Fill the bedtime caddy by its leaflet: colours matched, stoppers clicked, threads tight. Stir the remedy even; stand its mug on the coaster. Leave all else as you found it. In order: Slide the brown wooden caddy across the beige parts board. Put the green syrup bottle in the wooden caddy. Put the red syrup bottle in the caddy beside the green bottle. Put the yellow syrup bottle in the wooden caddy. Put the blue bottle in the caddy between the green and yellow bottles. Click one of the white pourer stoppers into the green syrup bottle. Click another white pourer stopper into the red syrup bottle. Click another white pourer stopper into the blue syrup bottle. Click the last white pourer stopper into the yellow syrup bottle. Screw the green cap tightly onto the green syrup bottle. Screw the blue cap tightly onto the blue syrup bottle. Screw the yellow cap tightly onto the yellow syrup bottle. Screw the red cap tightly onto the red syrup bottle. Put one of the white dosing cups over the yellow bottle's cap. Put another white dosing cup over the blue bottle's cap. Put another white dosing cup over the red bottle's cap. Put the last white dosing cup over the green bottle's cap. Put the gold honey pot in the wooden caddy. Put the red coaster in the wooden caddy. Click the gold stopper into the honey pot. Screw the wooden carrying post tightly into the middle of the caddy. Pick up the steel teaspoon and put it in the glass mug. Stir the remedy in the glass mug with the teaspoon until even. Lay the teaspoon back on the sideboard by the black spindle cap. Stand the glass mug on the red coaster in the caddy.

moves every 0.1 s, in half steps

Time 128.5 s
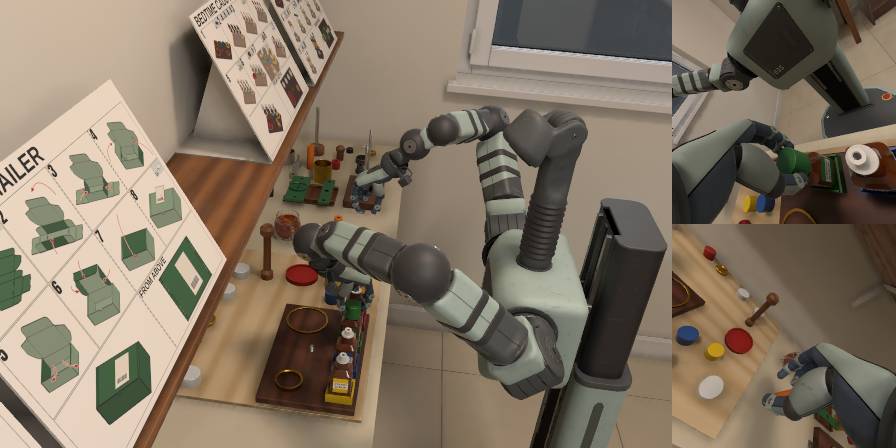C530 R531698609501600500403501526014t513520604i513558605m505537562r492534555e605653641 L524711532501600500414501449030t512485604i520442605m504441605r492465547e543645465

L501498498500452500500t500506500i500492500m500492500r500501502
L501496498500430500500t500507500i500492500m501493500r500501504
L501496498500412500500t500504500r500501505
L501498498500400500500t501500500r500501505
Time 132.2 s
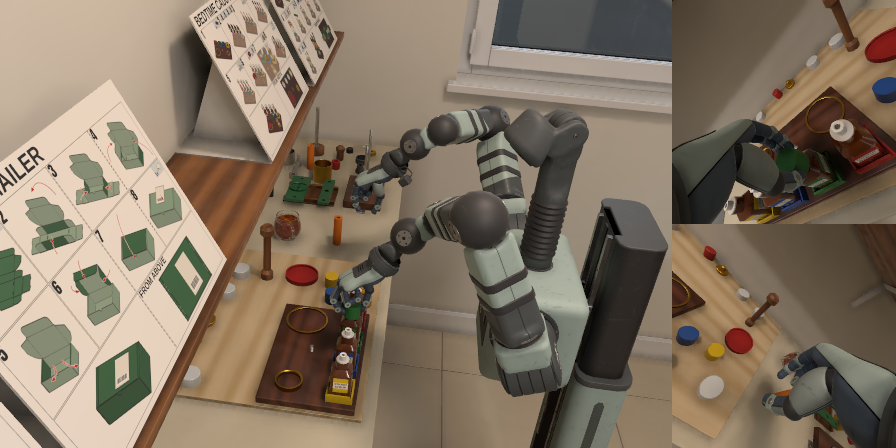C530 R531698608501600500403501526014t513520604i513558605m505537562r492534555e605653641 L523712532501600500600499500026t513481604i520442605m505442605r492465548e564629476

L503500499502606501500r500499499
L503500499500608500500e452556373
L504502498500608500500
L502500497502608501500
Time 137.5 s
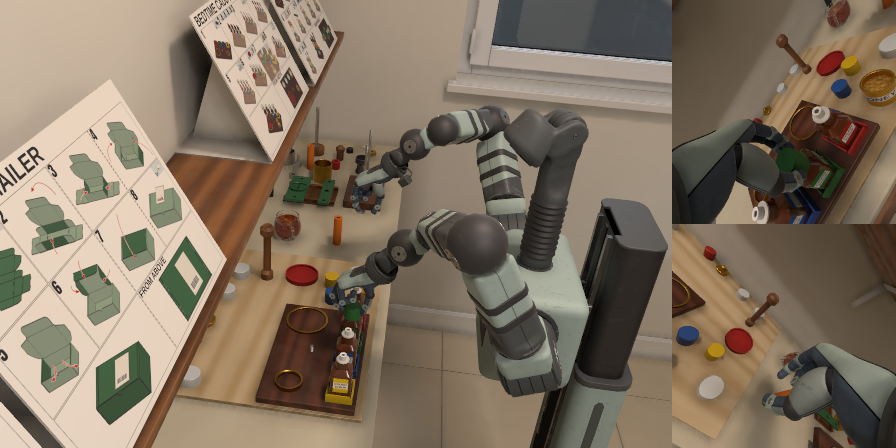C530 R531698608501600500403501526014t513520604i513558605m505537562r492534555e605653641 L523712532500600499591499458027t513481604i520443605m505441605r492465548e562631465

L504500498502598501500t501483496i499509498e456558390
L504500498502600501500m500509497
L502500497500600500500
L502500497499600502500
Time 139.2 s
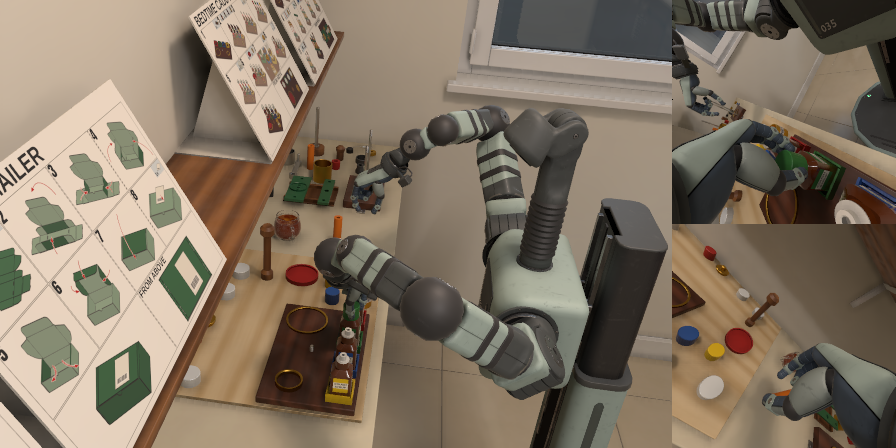C530 R531698608501600500403501526014t513520604i513558605m505537562r492534555e605653641 L524712531499600500458500409025t516480604i520445605m505441605r492464547e546649449

L500498500500474500500t501500500
L500498500500476500500t500501500i500499500m500499500
L500498500500486500500t500501500i500499500
L503498499500494500500t500503500i500496500m500497500
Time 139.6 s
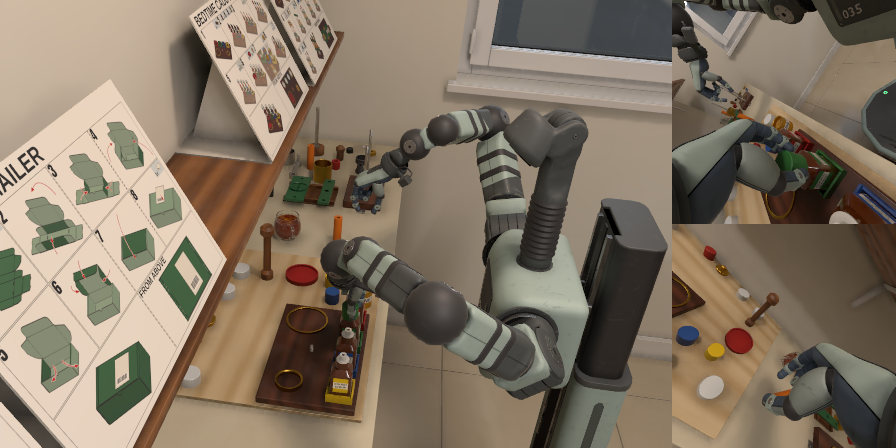C530 R531698608501600500403501526014t513520604i513558605m505537562r492534555e605653641 L524712532499600500471500404029t517482604i519443605m505439605r492464547e547649446

L503498499t499507500i500491500m500494500r500501502
Lt497508500i500489500m500493500r500501504
Lt497506500r500502505
Lt497503500r500501505
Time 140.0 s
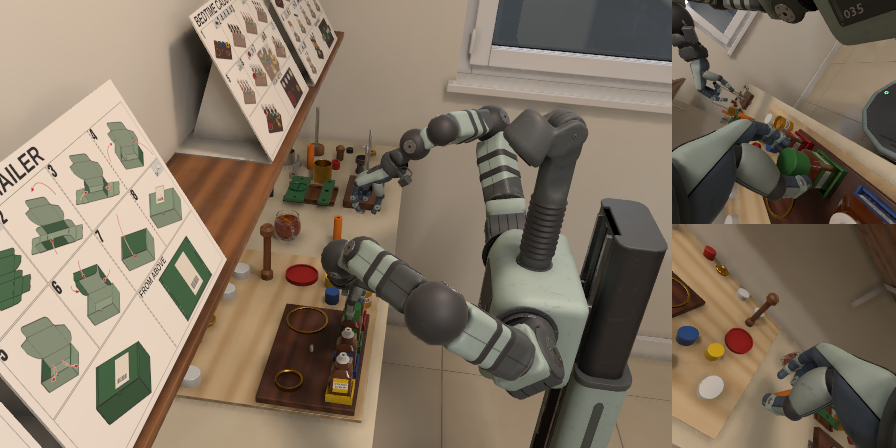C530 R531698608501600500403501526014t513520604i513558605m505537562r492534555e605653641 L524712532499600500472500404044t514489604i520432605m505432605r492466552e547649446

L501496498t498500500i500499501r500500504
L500486500500496500500t499503500i500497501m500497500r500500503
L499476502500490500500i500497500
L494466510500480500500m500497500
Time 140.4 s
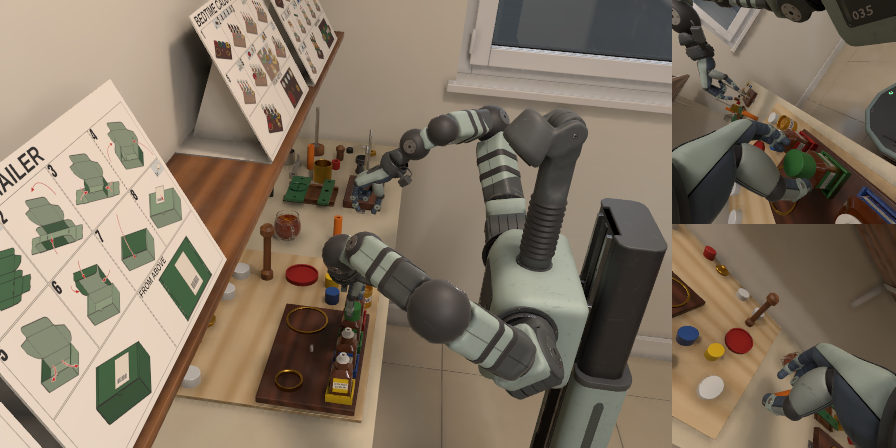C530 R531698608501600500403501526014t513520604i513558605m505537562r492534555e605653641 L523708532499600500477500403050t513492604i520429605m505429605r492466555e548648446

L488464521500470500500
L486472536500464500500
L484486546500462500500
L483500552500462500500
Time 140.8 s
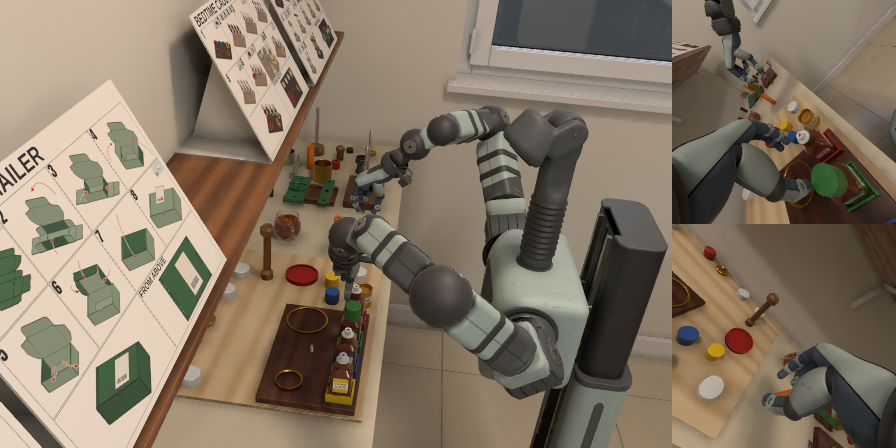C530 R531698608501600500403501526014t513520604i513558605m505537562r492534555e605653641 L519703541500600499503499400051t513492604i520429605m505428605r492466555e549645451

L483512552502462501500
L483518555502462501500
L484522554500462500500
L487528553500462500500
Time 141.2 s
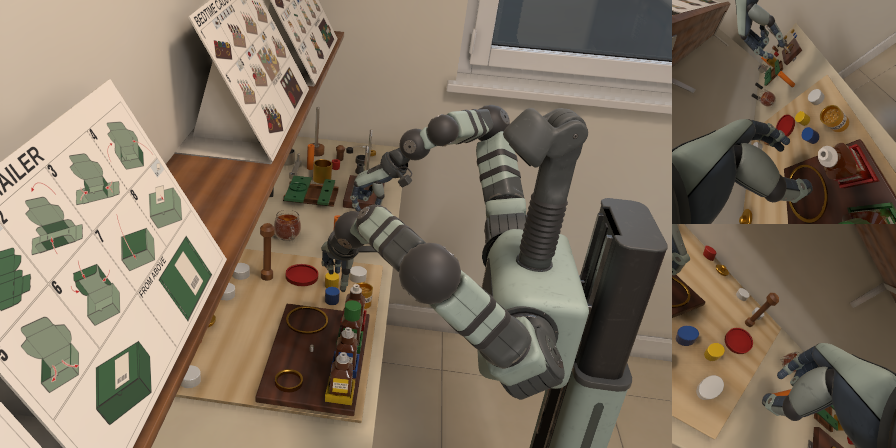C530 R531698608501600500403501526014t513520604i513558605m505537562r492534555e605653641 L516708553500600499532499405051t513492604i520429605m505428605r492466555e546643463

L488530551502464501500
L491534550502462501500
L495536548502462501500e488510570
L498538546502462501500
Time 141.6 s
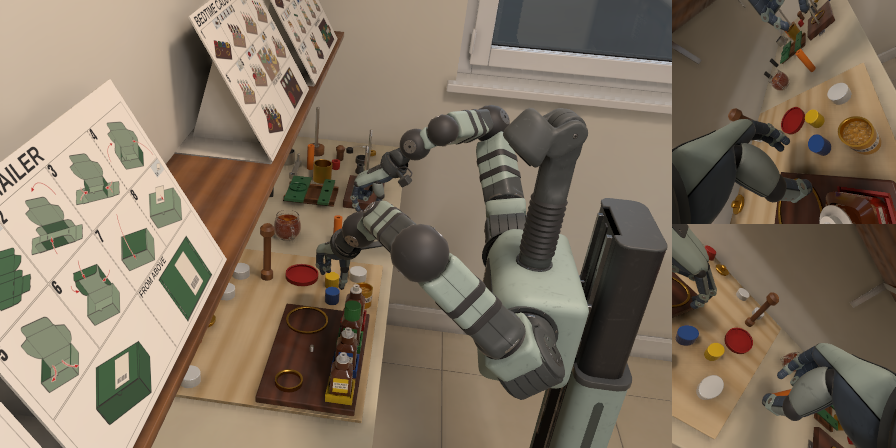C530 R531698609501600500403501526014t513520604i513558605m505537562r492534555e605653641 L514716564500600500557500418051t513492604i520429605m505428605r492466555e544643477

L500540542500464500500
L502542539500464500500
L504538535502466501500
L503528525502476501500
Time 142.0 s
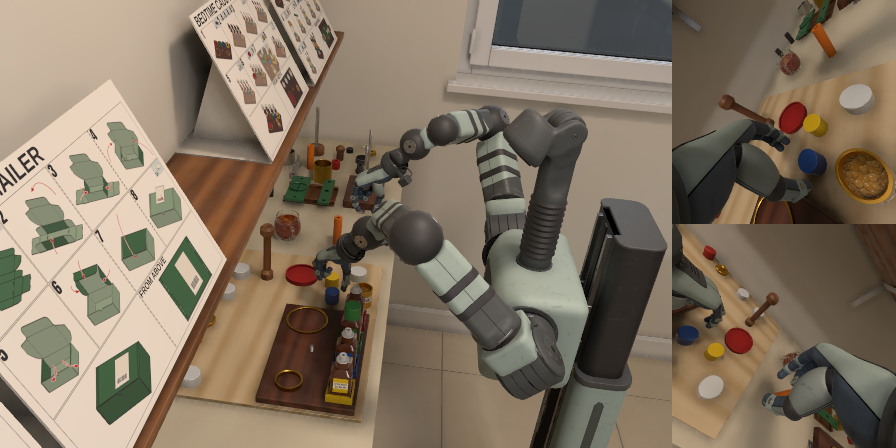C530 R531698609501600500403501526014t513520604i513558605m505537562r492534555e605653641 L514725573500600501576500435051t513492604i520429605m505428605r492466555e544646493

L503518514500486500500
L502508504500492500500
hold
L501498498
hold
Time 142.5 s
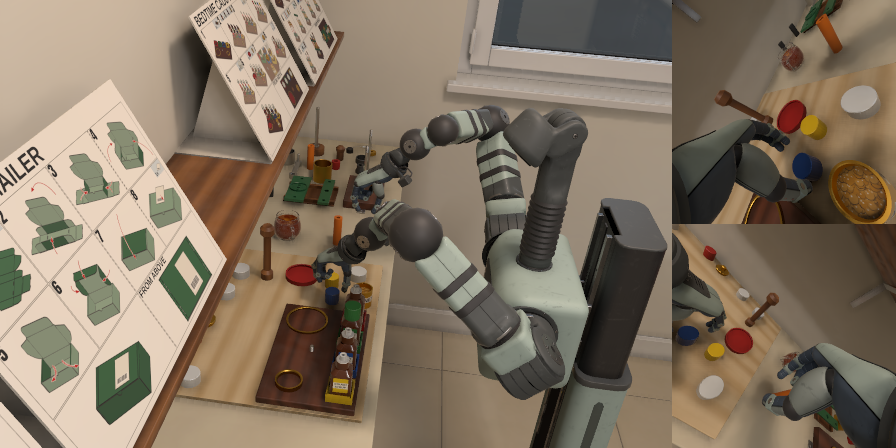C530 R531698608501600500403501526014t513520604i513558605m505537562r492534555e605653641 L514727574500600501579500439051t513492604i520429605m505428605r492466555e545647497

hold
L502506497
L502516497t500497500i500502500m500502500
L502526497t500494500i500505500m500505500
L502532497i500505500m500505500
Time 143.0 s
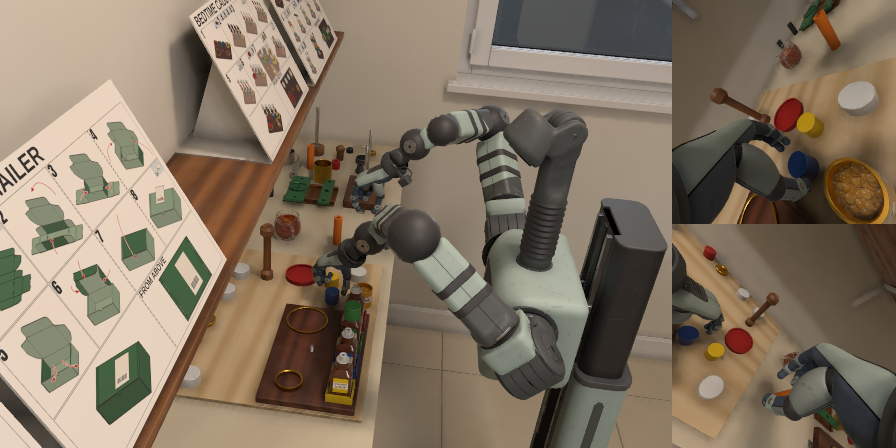C530 R531698608501600500403501526014t513520604i513558605m505537562r492534555e605653641 L514731574500600501579500439044t513489604i520432605m505431606r492466555e543649498

L502526497t500495500i500505500m500505500
L501514498t500496500i500505500m500505500
L501506498t500496500i500505500m500505500
Lt500496500i500504500m500505500
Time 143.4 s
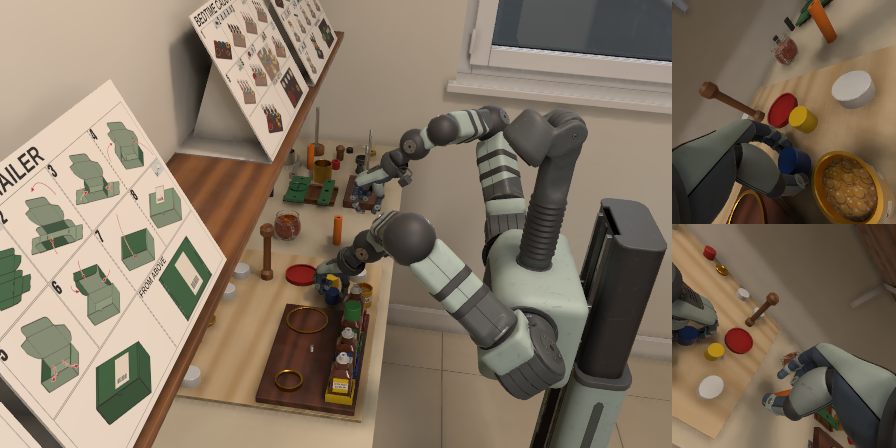C530 R531698608501600500403501526014t513520604i513558605m505537562r492534555e605653641 L514734574500600501579500439035t513485604i520437605m505437606r492466555e542650499

Lt500496500i500504500m500506500
Lt500496500i500504500m500506500
Lt500501500i500504500m500503500
Lt500497499i500501500m500502499
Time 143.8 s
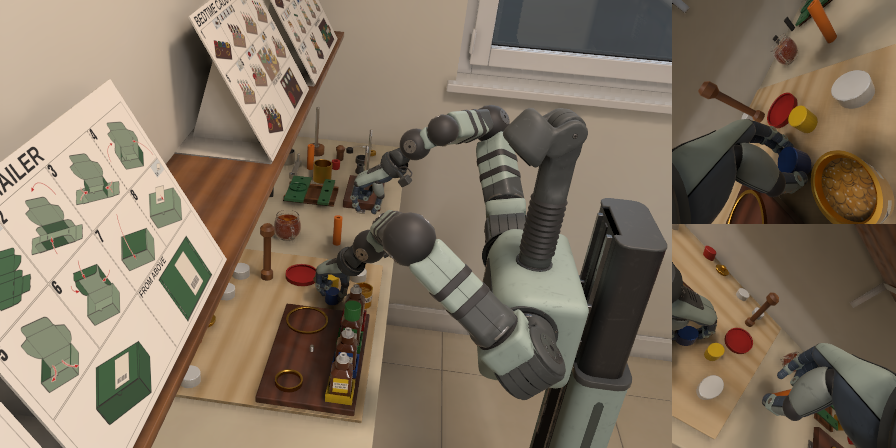C530 R531698608501600500403501526014t513520604i513558605m505537562r492534555e605653641 L514734574500600501579500439029t513483605i520441605m505441606r492466555e542650499

Lt500488498i500503499m500505498r500500498
Lt501480495i499506498m500508497
Lt501479495i499508498m500509497r500500497
Li499510498m499511496
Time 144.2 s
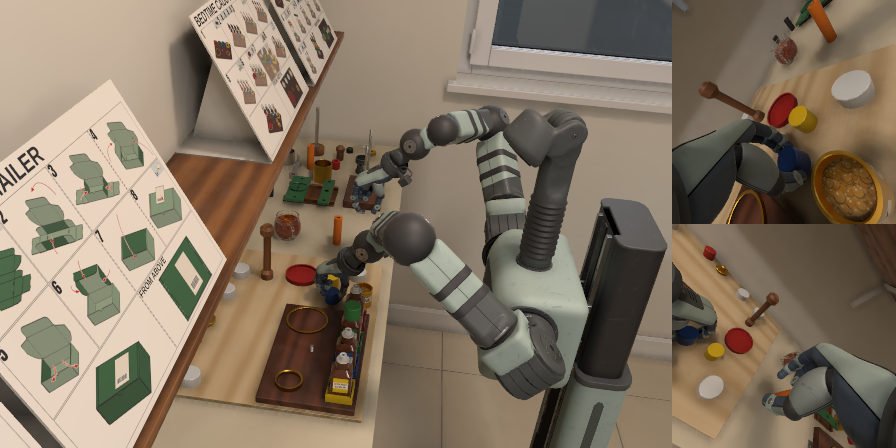C530 R531698608501600500403501526014t513520604i513558605m505537562r492534555e605653641 L514734574500600501579500439026t513481604i520441605m505442605r492466553e542650499

L502496497r500500498
L502488492500496500500r500500498
L501478487500488500500r500500498
L501468479500478500500
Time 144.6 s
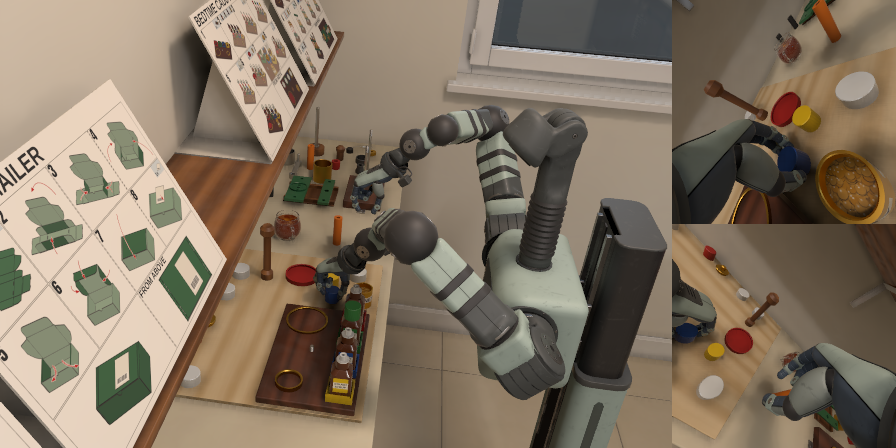C530 R531698608501600500403501526014t513520604i513558605m505537562r492534555e605653641 L514732573500600501582500442026t513481604i520442605m504442605r492466551e543649498

L500462472500470500500t502480494r500500498
L499462467500466500500
L498464464500464500500
L498466464500464500500r500499499
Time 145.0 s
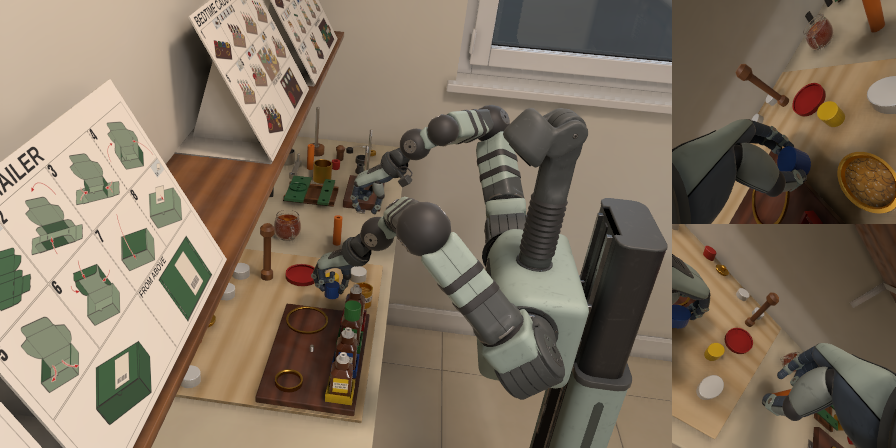C530 R531698608501600500403501526014t513520604i513558605m505537562r492534555e605653641 L513723565500600501594500467026t513480604i520442605m504442605r492466549e549643497

L500466465500464500500e514486499
L500466465500462500500
L498466464500462500500r499499499
L501468463500464500500
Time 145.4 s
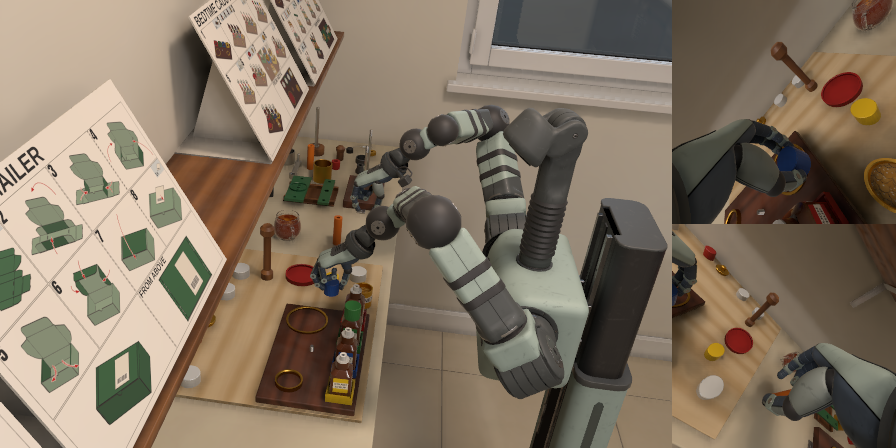C530 R531698608501600500403501526014t513520604i513558605m505537562r492534555e605653641 L513717559500600501600500491026t513480604i520442605m504442605r492465548e552640497

L503470464500464500500e526482506
L504470463500464500500e534480509
L504470463500464500500e533482508
L505472461500464500500e530484509
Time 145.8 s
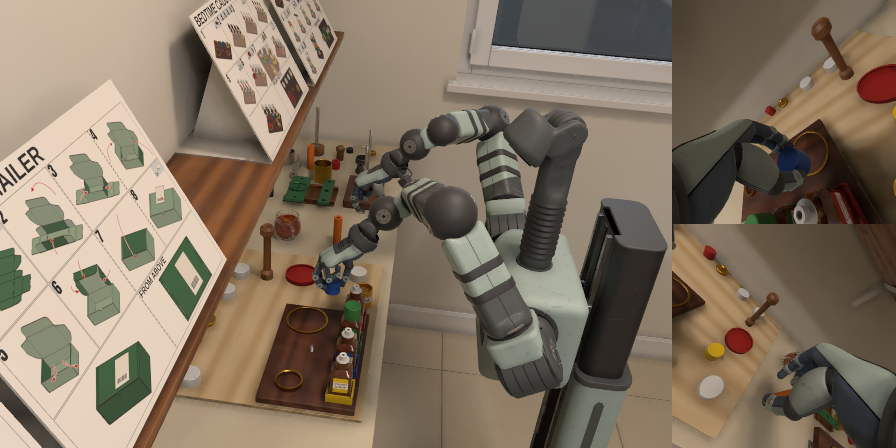C530 R531698609501600500403501526014t513520604i513558605m505537562r492534555e605653641 L513711551500600502598500519026t513480604i520441605m504442605r491464547e558636498

L505472461500464500500e533484511
L508474460498464499500e538484511
L508476460498464499500e535486512
L508476460500464500500t500481494m501510496r500499500e527490509
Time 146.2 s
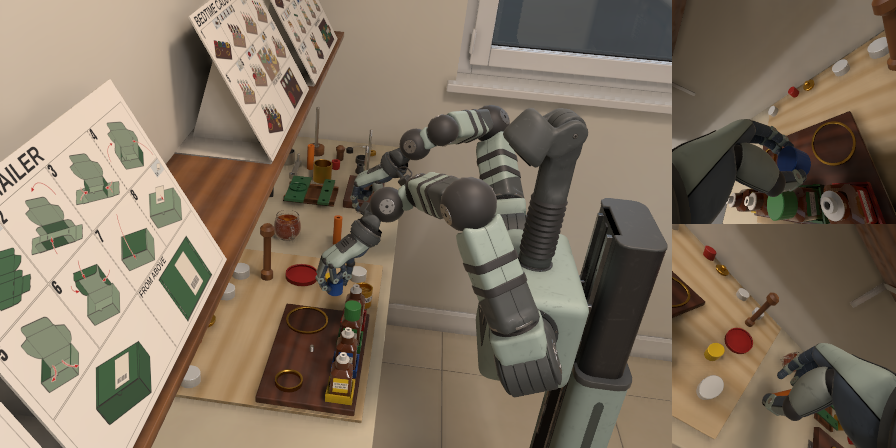C530 R531698609501600500403501526014t513520604i513558605m505537562r492534555e605652641 L514705543500600501589500545026t513480604i520441605m504442605r491464547e566633500

L509478458500464500500e525492508
L510484457500464500500e524494510
L510488457500464500500e518496509
L510492457500464500500e515498509
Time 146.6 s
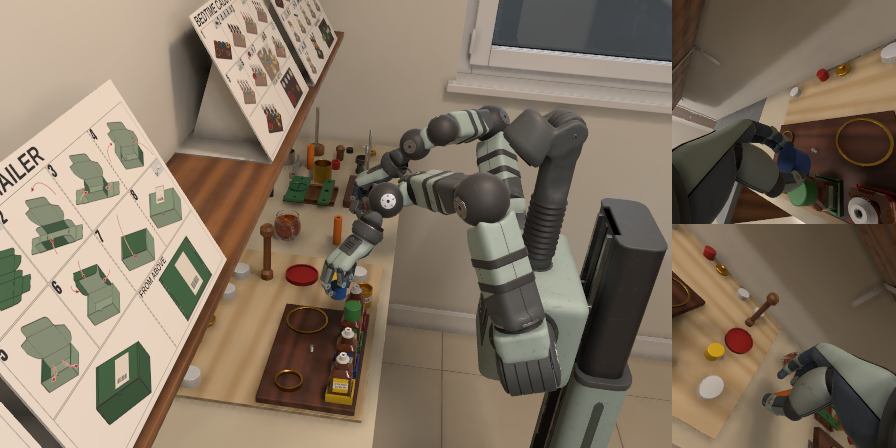C530 R531698608501600500403501526014t513520604i513558605m505537562r492534555e605653641 L516701533499600501571500570026t512481604i520442605m506442605r491464547e572631501

L511496455500464500500e515498509
L513500454500464500500e509498505
L513504454500464500500e504500505
L513506454501464498500t502481495e504500505
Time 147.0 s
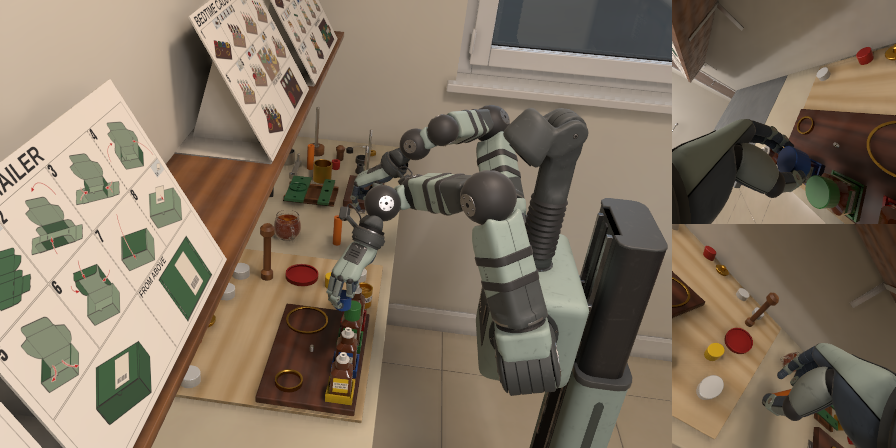C530 R531698608501600500403501526014t513520604i513558605m505537562r492534555e605653641 L518702524499600501550500587026t512481604i520442605m506442605r491464547e574630501

L512508453501464498500e501500503
L512510453500464500500e499500502
L512510456500466500500e499500502
L511506467500474500500
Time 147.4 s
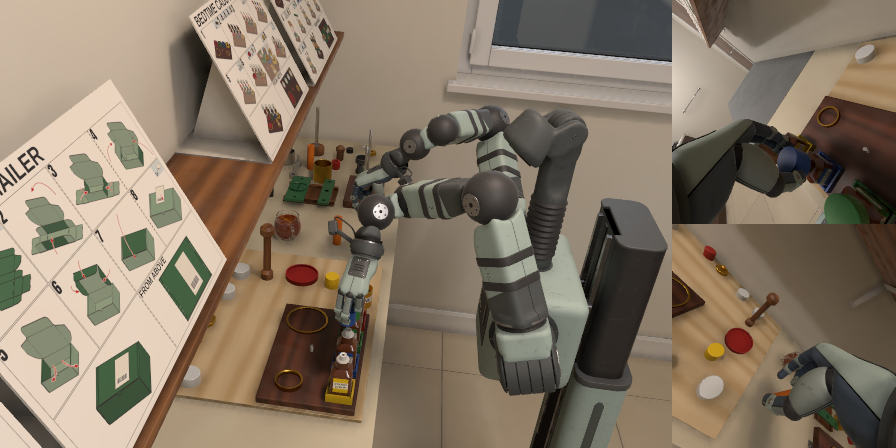C530 R531698608501600500403501526014t513520604i513558605m505537562r492534555e605653641 L520704516499600501528499596026t512481604i520442605m506442605r491464547e574630501

L506502478500484500500
L504502489498492499500t503480495m499510497
hold
L501500498500500500500
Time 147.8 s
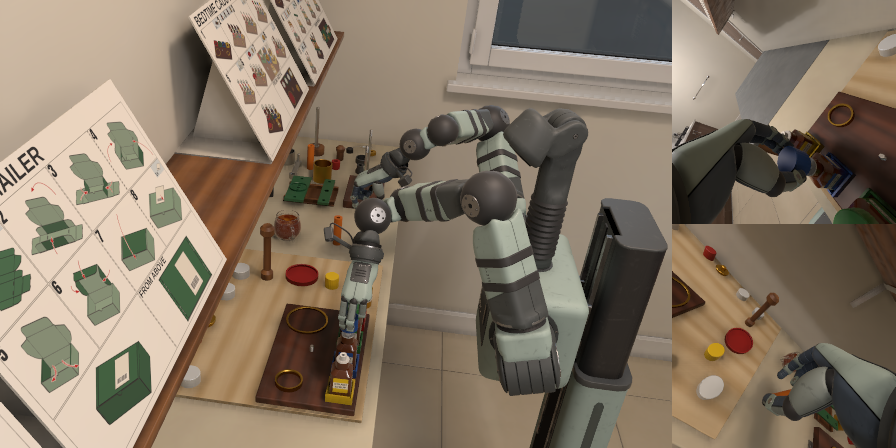C530 R531698608501600500403501526014t513520604i513558605m505537562r492534555e605653641 L521704513499600500520500598026t513481604i520442605m505442605r491464547e573630501

hold
hold
hold
hold
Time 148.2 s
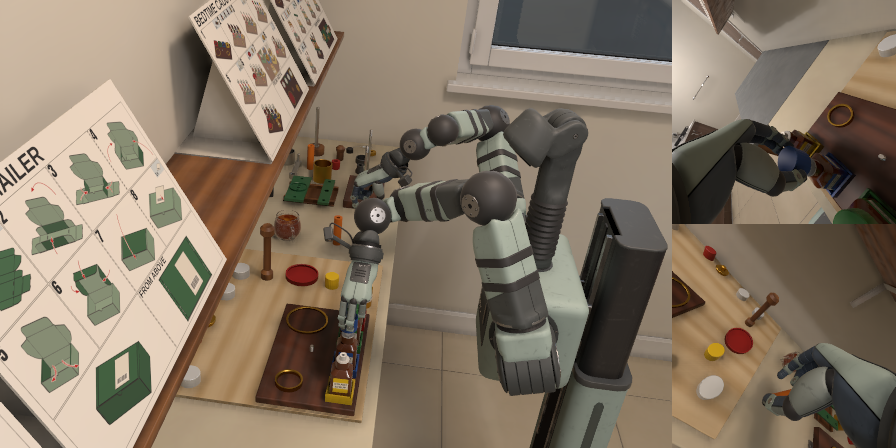C530 R531698608501600500403501526014t513520604i513558605m505537562r492534555e605653641 L521704513499600501521500598026t514481604i520442605m505442605r491464547e573630501

L503506499502500501500
L502514501502498504500
L500522500
L501524498
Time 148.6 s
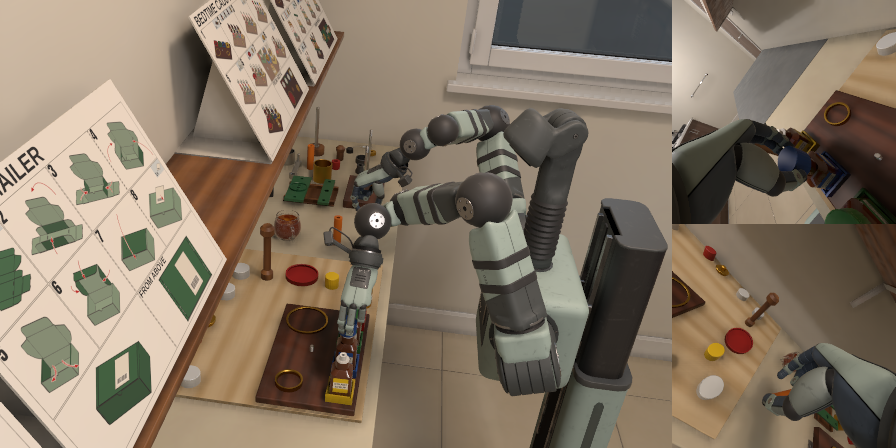C530 R531698608501600500403501526014t513520604i513558605m505537562r492534555e605653641 L520708513497600502520499598026t514481604i520442605m505442605r491464547e571630500

L504522498
L504516498
L501508498
L501502498
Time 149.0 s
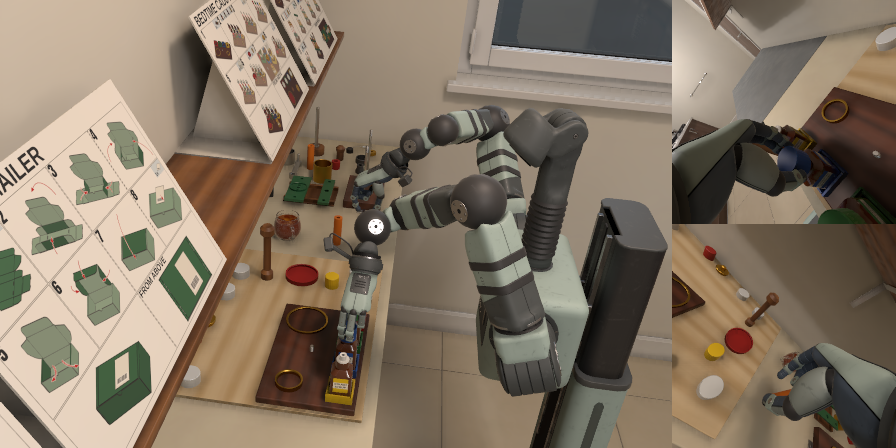C530 R531698608501600500403501526014t513520604i513558605m505537562r492534555e605653641 L521711513497600501520499598026t514481605i520442605m505442605r491464547e569631499

hold
hold
L501502498501514498500t500481495m500509497
L501502498501530498500
L501502498500552500500
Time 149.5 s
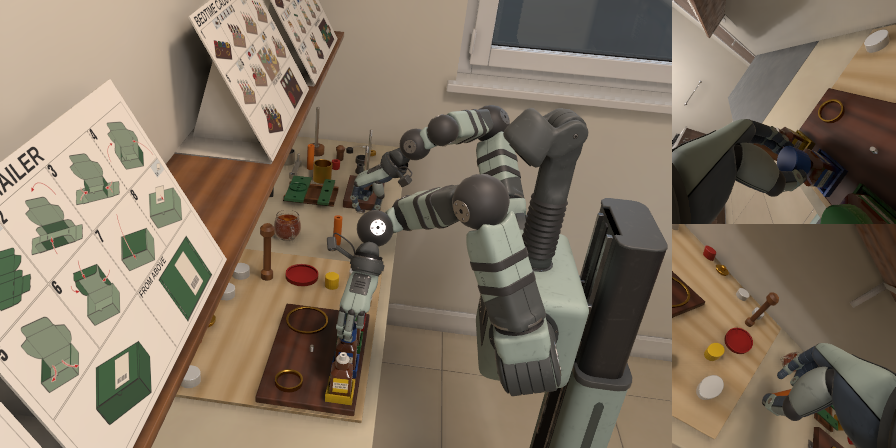C530 R531698609501600500403501526014t513520604i513558605m505537562r492534555e605653641 L521711513498600502530499595026t513481605i520442605m505442605r491464547e570630497

L501502498502572501500t500482495m500508497
L501502498502590501500e497484412
L501502498500602500500e476496385
L501502498500608500500t501483495e461512370
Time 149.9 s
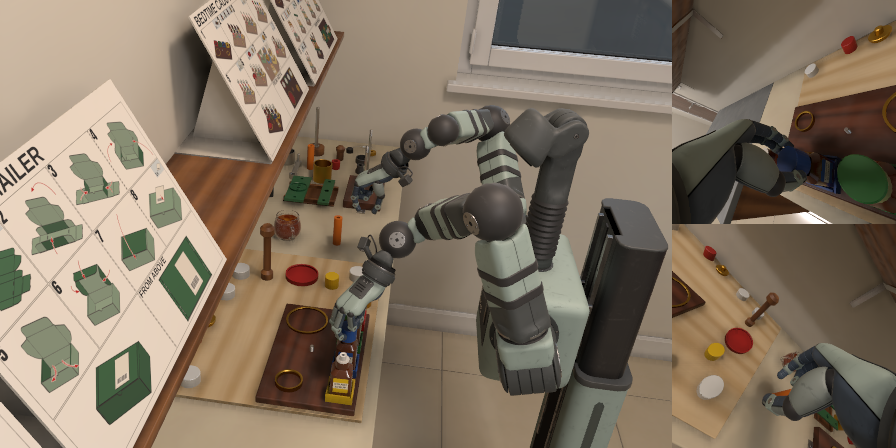C530 R531698608501600500403501526014t513520604i513558605m505537562r492534555e605653641 L520711513499600503580499560026t513481604i520442605m505442605r491464547e570627479

L501502498500610500500e448534353
L501502498502610501500e456552348
L501502498502610501500
L503500499499612502500
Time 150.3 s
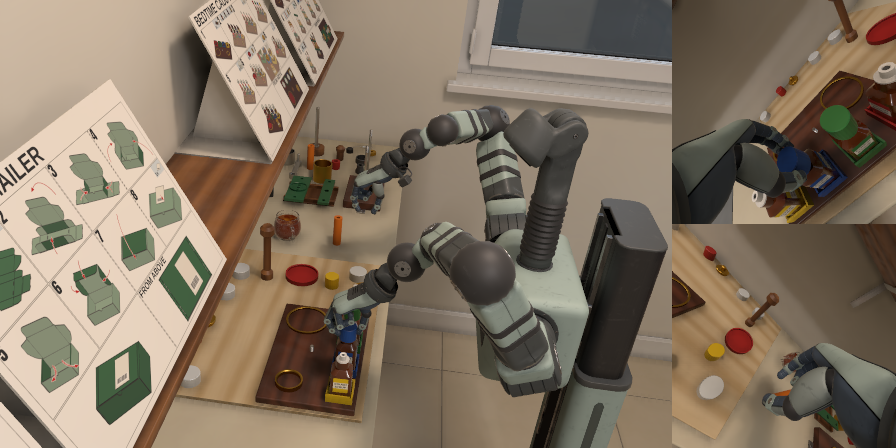C530 R531698608501600500403501526014t513520604i513558605m505537562r492534555e605653641 L520710513501600503598499483026t513481604i520442605m505442605r491464547e562636448

L503500499499610502500
L502500501502610501500e481588407
L500500500502610501500
L501500498499610502500
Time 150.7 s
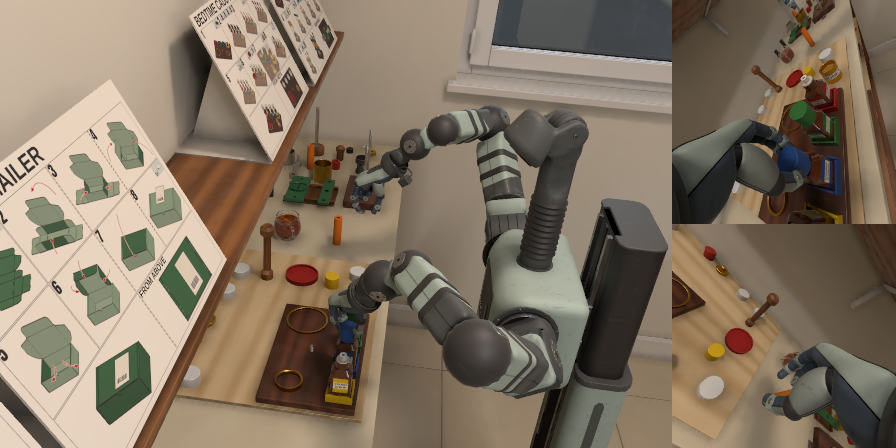C530 R531697608501600500403501526014t513520604i513558605m505537562r492534555e605653641 L520710513502600501554499416026t513481604i520442605m505442605r491464547e559653428

L502500501499608502500
L502500501500608500500
L503502499502608501500
L503502499501606503500
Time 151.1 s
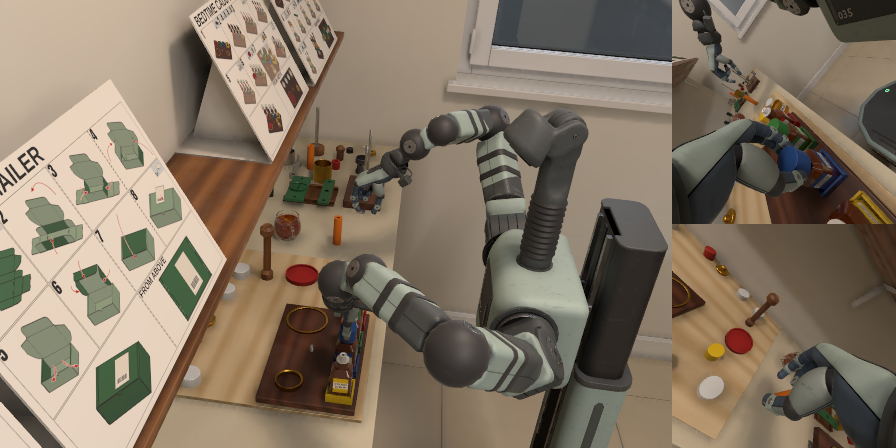C530 R531698608501600500403501526014t513520604i513558605m505537562r492534555e605653641 L520711513502600499476499403026t513481604i520442605m505442605r491464547e552654433

L503500499499604502500
L504500500499592502500
L503500499499576502500t500487497i499507498m500506498
L503500499500552500500t500495499i499502499m500502499
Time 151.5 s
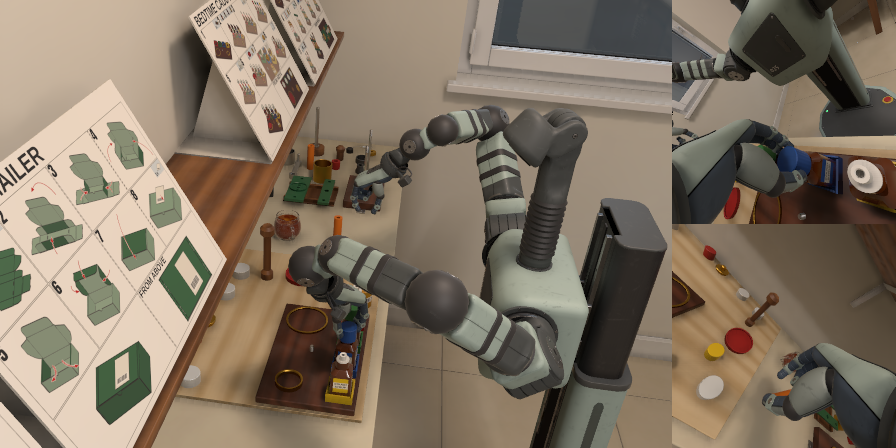C530 R531698608501600500403501526014t513520604i513558605m505537562r492534555e605653641 L520711513500600498420499440026t513481604i520442605m505442605r491464547e548645452

L503500499500530500500t500501500i500499500m500499500
L502500497499514502500
L501500498499502502500i500499500m500499500
L503500499500488500500t499500500i500499500m500499500
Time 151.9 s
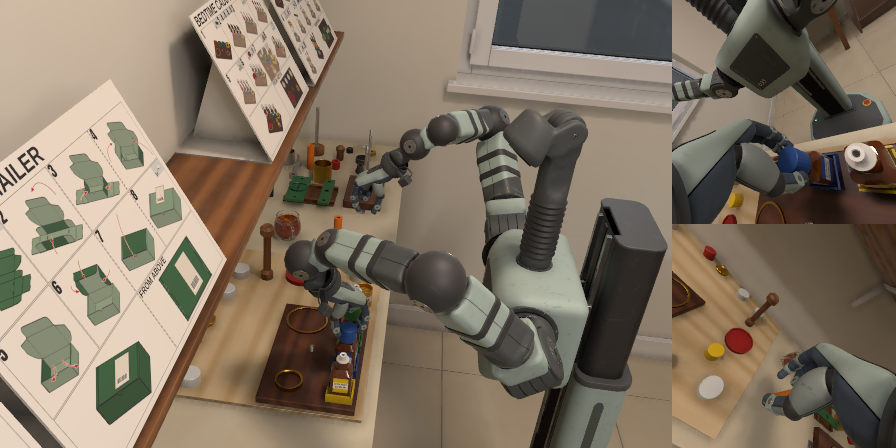C530 R531698608501600500403501526014t513520604i513558605m505537562r492534555e605653641 L520711513500600498413498451030t514483604i520440605m505441605r491464547e548643457

L503500499503472499500t499502500i500497500m500497500
L502500497504450500500t499506500i500493500m500492500r500501502
L503498495504428500500t499507500r500501504
L504498498502408501500t500504500r500501504
